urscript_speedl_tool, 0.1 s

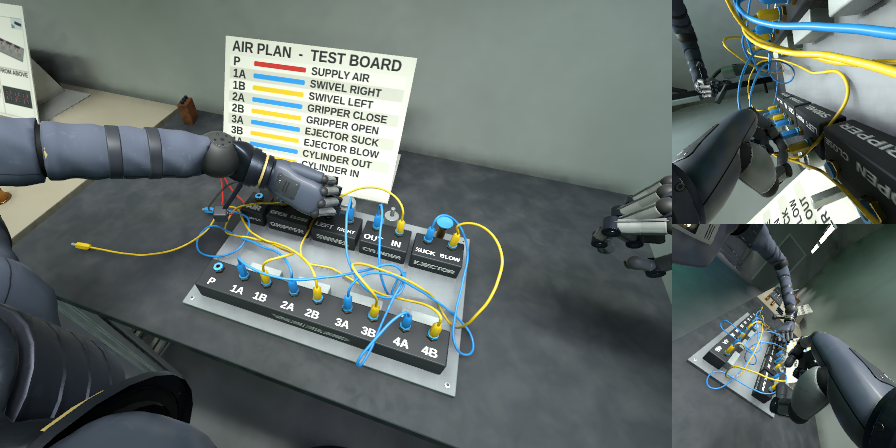R 313 307 219, -36 90 23, -88 -41 23, 13, tips 17 27 106, 17 67 108, 6 43 74, -10 40 66, -22 39 60. L -4 441 450, 62 56 55, -66 0 75, 0, tips 16 -40 105, 19 -51 107, 6 -44 68, -10 -42 60, -21 -40 55. Base. Head 26 49. Camera 523, 0 75 66, 100 0 0

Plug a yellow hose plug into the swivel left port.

speedl(in_tool([0.000, 0.000, 0.000, 0.00, 0.00, 0.00]), a=5) # right
rq_move(220) # right
set_thumb([0.000, 0.000, 0.000]) # right
set_index([0.000, 0.000, 0.000]) # right
set_middle([0.000, 0.000, 0.000]) # right
set_ring([0.000, 0.000, 0.000]) # right
set_little([0.000, 0.000, 0.000]) # right
speedl(in_tool([0.000, 0.000, 0.000, 0.00, 0.00, 0.00]), a=5) # left
rq_move(227) # left
set_thumb([0.000, 0.022, -0.012]) # left
set_index([0.000, -0.025, -0.003]) # left
set_middle([0.000, -0.012, -0.012]) # left
set_ring([0.008, 0.030, 0.024]) # left
set_little([0.000, 0.000, 0.000]) # left
set_base([0.000, 0.000, 0.00])
set_head([0.00, 0.00])
